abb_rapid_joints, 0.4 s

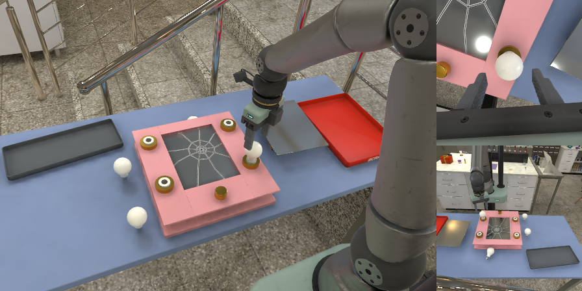R joints -13 13 -12 122 4 46 154, 441 18 1025, 0 0 -100, 42 -91 0, 63. Torso joints 560. Base. Camera -72 414 1626, 62 -34 -71, -41 -91 8
MoveAbsJ [-13.3,12.6,-11.9,122.1,3.9,45.6,153.9], vmax, fine, tool0;
g_MoveTo 63.3;
Set_torso [560.3];
Set_base [0.0,0.0,0.0];

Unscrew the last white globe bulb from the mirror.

MoveAbsJ [-14.7,13.9,-13.2,122.5,4.2,44.2,162.1], vmax, fine, tool0;
Set_base [0.0,-0.2,0.0];
